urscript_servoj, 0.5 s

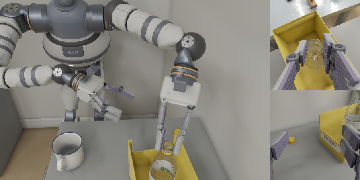R joints 90 10 101 97 -155 -30 -135, 479 216 161, 46 86 -22, 88 -47 0, 88. L joints 135 -8 -64 57 102 -70 104, 677 307 214, 64 -28 -72, -40 -92 0, 26. Torso joints 380. Camera 973 196 590, -80 8 -60, 8 100 3
servoj([1.5727, 0.1780, 1.7566, 1.6878, -2.7131, -0.5184, -2.3541]) # right
rq_move(67) # right
servoj([2.3528, -0.1374, -1.1248, 1.0021, 1.7836, -1.2222, 1.8082]) # left
rq_move(199) # left
set_torso([0.380])

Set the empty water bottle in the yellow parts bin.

servoj([2.3521, -0.1371, -1.1248, 1.0011, 1.7826, -1.2225, 1.8093]) # left
rq_move(118) # left
